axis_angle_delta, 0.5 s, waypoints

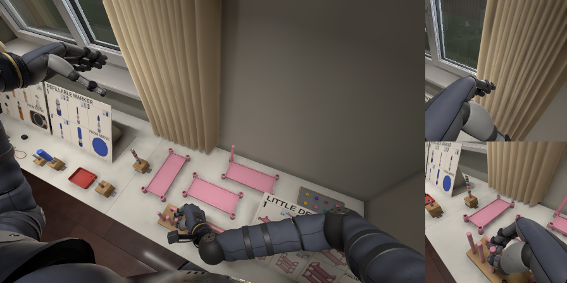R 275 164 140, -10 56 -82, 99 17 0, 4, tips 14 36 125, 24 56 126, 6 56 125, -10 41 57, -21 41 52. L 465 339 581, 39 -66 -64, -90 -42 -11, 96, tips 15 12 123, 21 -106 124, 4 -106 125, -13 -107 122, -28 -104 102. Base. Camera 123 13 846, 59 10 -80, 18 -98 0

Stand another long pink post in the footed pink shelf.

right position: 1.6 -2.0 9.5; rotation: -0.07 -0.03 -1.00 5.4; gripper: 0.0; thumb: 0.3 1.3 -0.4; index: -0.1 -0.6 -0.2; middle: 0.0 -0.7 -0.3; ring: -0.1 0.2 -0.2; little: 0.0 0.0 0.0
left position: 0.0 0.0 0.0
base: 0.0 0.0 0.0
